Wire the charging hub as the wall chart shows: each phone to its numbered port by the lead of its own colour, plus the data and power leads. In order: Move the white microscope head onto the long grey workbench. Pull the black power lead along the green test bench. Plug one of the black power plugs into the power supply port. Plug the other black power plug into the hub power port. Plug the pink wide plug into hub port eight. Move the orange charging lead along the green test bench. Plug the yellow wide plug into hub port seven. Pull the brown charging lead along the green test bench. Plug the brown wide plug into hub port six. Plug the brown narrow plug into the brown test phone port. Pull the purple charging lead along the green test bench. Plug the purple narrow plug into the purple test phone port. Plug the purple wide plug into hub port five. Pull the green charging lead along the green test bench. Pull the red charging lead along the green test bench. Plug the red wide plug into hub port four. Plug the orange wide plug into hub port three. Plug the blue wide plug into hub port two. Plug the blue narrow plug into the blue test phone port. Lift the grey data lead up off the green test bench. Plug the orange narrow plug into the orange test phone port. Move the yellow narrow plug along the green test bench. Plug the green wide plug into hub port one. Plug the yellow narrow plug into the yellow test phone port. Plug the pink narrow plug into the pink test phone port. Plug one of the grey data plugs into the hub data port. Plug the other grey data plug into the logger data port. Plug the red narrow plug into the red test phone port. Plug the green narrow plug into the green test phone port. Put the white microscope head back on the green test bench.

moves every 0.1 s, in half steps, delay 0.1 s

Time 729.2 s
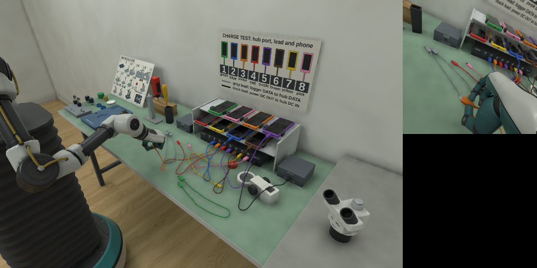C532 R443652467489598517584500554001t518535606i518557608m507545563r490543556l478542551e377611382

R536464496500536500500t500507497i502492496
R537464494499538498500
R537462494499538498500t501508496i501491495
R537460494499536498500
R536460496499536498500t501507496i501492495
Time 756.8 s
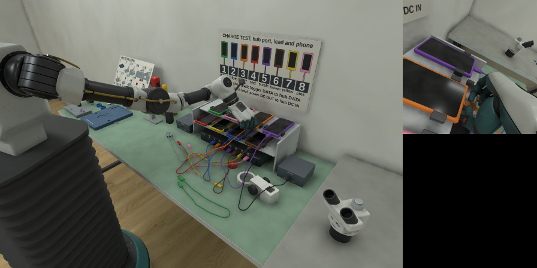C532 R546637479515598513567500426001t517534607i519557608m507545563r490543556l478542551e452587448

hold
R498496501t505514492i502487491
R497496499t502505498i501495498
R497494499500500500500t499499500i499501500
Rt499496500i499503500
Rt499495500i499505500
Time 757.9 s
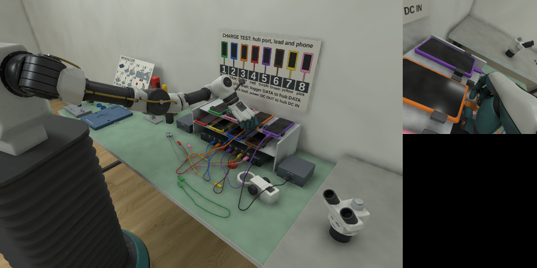C532 R546637479515598513567500426007t517531606i518563608m507543569r490542560l478541554e452587448

Rr500499505l501499503
R495496496i500499499m500500502l501499503
hold
Rl500500501
hold
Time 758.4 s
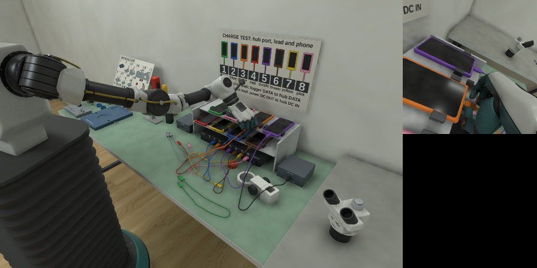C532 R545637479515598513567500426007t517531606i518563608m506543574r490540565l479539559e452588448

hold
R491498489t501501500
R481500482502498499500
R477502479501496497500
R478502481502496499500
R485500488
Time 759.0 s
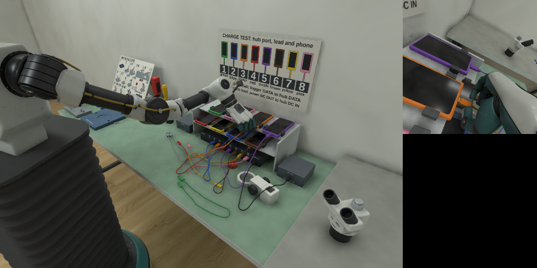C532 R543638476515598514568500427006t518532606i518563607m506543574r490540566l479539559e451595441

hold
hold
Rt499504500i500495500
hold
Rt500504500i501495500
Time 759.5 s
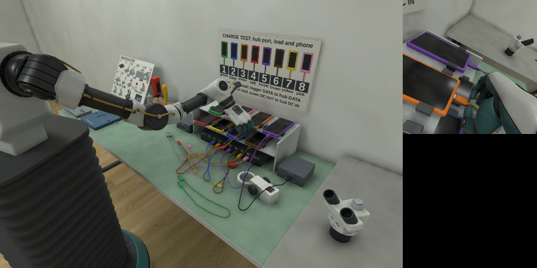C532 R541638475515598515569500428004t518533606i518561608m506543574r490540566l479539559e450598439

Ri500495500
Ri500495500
Rt500501500i500495500
Rt500500499i500498499
Rt501506496i502494496m500500498r500500498l500501499
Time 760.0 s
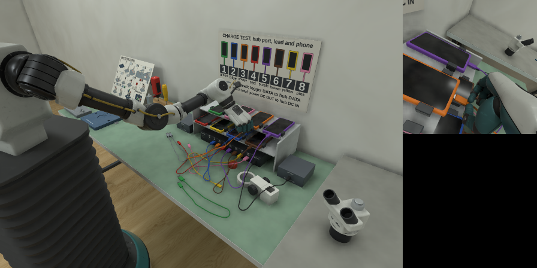C532 R541638475515598515569500428000t517537607i519554608m507543574r490540566l479539559e450598438

Rt501503498i501497498m500500497r500500497l501500497
R497490499t500503499i500496499m500500497r500500497l501500497
R500488500t500504498i500495498m500500497r500500497l500500498
R501488502t501505497m500500497l500501498
R502492503t501507497i501494497m500500497r500501498
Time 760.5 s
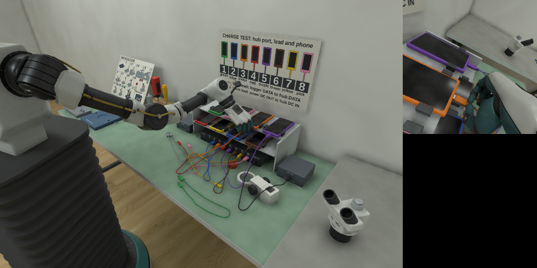C532 R541638475515598515569500428000t517537606i519552608m507543570r490540562l479539556e451597439

R503494505i501493496m500501498l500501498
R504494509t502508496r500501498
R506492513i502492495
R506494513t503509495i502491494
R505494511t503510495i502490493
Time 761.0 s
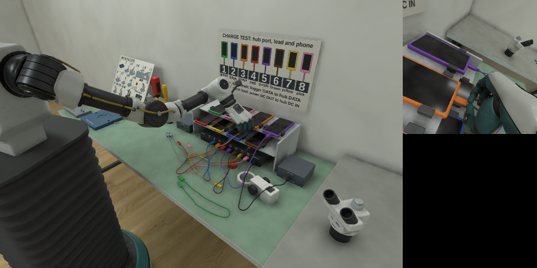C532 R542637475515598514569500427000t517537606i519553608m507544567r490541559l478541554e451595441

hold
Rt502511494i502489493
hold
R504494509t502509495i502491494
R501494504t501503498i501497498
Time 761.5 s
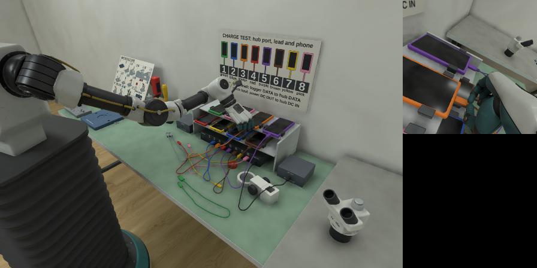C532 R542637475515598514569500427000t516538606i519553608m507544567r490541559l478541554e451595441

R496494498500500500500t500499500i500501500
Rt500496500i500503500
Rt500494501i499506500
R494490499i498511500m500500502r500500502l500499502
R495484496t501497500i498511499r500499505l500499504
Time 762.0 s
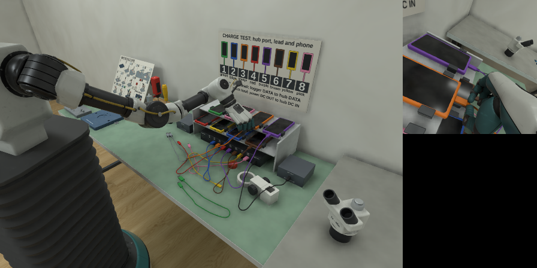C532 R542637475515598514569500427001t516534606i519555608m507544567r490541559l478541554e451596440

R492478488500494500500t501498500i499506500m500501503
R490474485500484500500i500501500m500499505r500499504l501499503
R488482482498474501500l500500502
R488494482498470501500i500498500l500500502
R489504483498466501500i500499500l500500501
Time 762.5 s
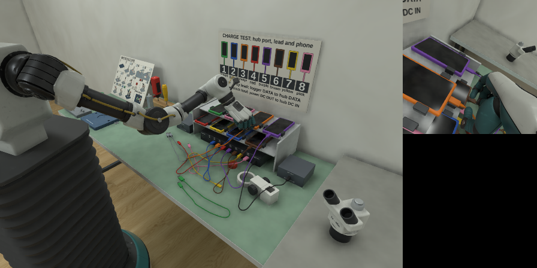C532 R541633473513598515576500435008t517530607i518565608m507543573r490540565l479539559e452600432

R490508485498466501500m500500501
R491512487498466501500
R493514486498466501500r500500501
R493514486498464501500
R492514488500464500500
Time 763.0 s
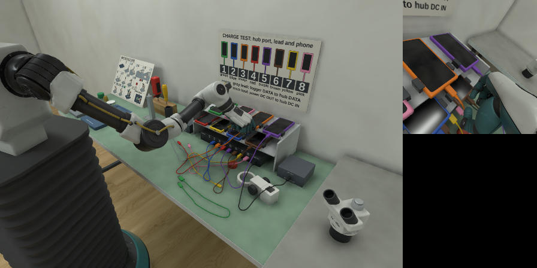C532 R539637469507598516593500462008t517530607i518564608m507543574r490540566l478539560e452604416

R491516489500466500500
R489516488498468501500
R491510489498472501500
R491504494500478500500
R495500496
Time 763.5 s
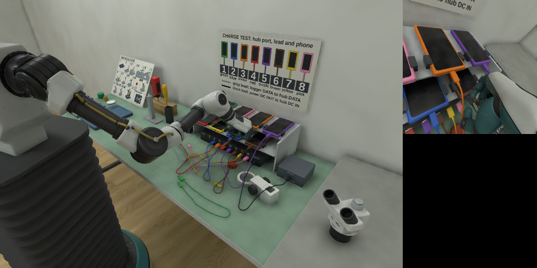C532 R537642466501599516600500492008t517530607i518564608m507543574r490540566l478539560e454604402

R496498498
R497496499500500500500
hold
B499501499
B494506493
B484515482
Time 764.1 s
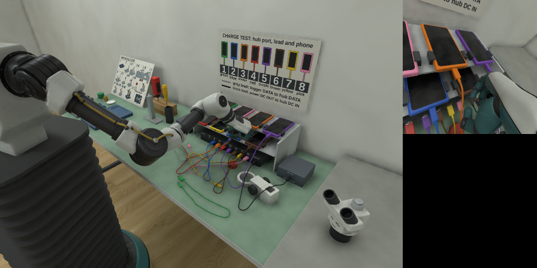C532 R536642465500599516600500497008t517530607i518564608m507543574r490540566l478539560e454603399

B474525470
B467531462
B465532461
B469530465
B477523473
